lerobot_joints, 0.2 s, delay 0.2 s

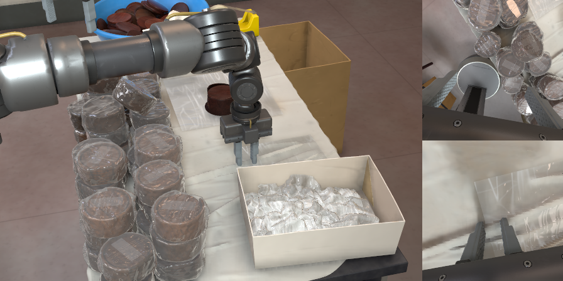R joints 90 39 -125 71 -56 11 -102, 583 -422 753, 2 1 -100, 74 -68 0, 25. L joints 144 -14 -130 94 -29 48 -154, 453 -57 1079, 0 0 -100, 0 -100 0, 110. Torso joints 686. Camera -423 -1016 1617, 68 47 -57, 54 -84 -4
{"right_j1.pos": 90.3, "right_j2.pos": 39.0, "right_j3.pos": -125.1, "right_j4.pos": 70.7, "right_j5.pos": -55.7, "right_j6.pos": 11.1, "right_j7.pos": -102.4, "right_grip.pos": 23, "left_j1.pos": 144.0, "left_j2.pos": -14.0, "left_j3.pos": -129.9, "left_j4.pos": 94.4, "left_j5.pos": -29.0, "left_j6.pos": 47.9, "left_j7.pos": -153.6, "left_grip.pos": 100, "t1.pos": 686.4}

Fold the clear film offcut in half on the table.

{"right_j1.pos": 90.0, "right_j2.pos": 38.6, "right_j3.pos": -125.4, "right_j4.pos": 68.8, "right_j5.pos": -55.4, "right_j6.pos": 12.3, "right_j7.pos": -103.6, "right_grip.pos": 10, "left_j1.pos": 143.9, "left_j2.pos": -14.1, "left_j3.pos": -130.0, "left_j4.pos": 94.2, "left_j5.pos": -29.0, "left_j6.pos": 48.1, "left_j7.pos": -153.7, "left_grip.pos": 100, "t1.pos": 686.1}
